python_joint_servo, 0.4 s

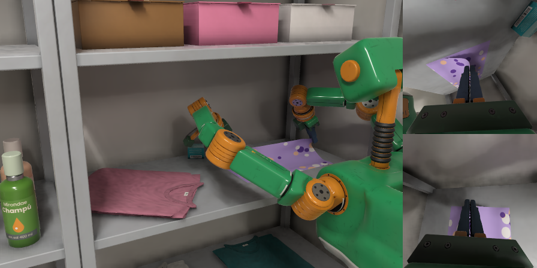R joints 135 1 -130 60 107 -99 -45, 461 -180 63, 27 -59 -76, -94 1 -34, 2. L joints -48 134 59 67 148 -74 -83, 459 153 62, 27 -62 -74, 94 0 34, 2. Torso joints 671. Camera -501 742 453, 86 -43 -28, -45 -89 -1
right.servo_j([2.358, 0.022, -2.262, 1.049, 1.869, -1.731, -0.780])
right.gripper.move(0.002)
left.servo_j([-0.840, 2.334, 1.027, 1.169, 2.585, -1.300, -1.441])
left.gripper.move(0.002)
torso.move(0.671)

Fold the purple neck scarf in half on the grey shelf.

right.servo_j([2.367, 0.022, -2.257, 1.042, 1.871, -1.742, -0.790])
right.gripper.move(0.000)
left.servo_j([-0.830, 2.337, 1.029, 1.164, 2.587, -1.312, -1.434])
left.gripper.move(0.000)
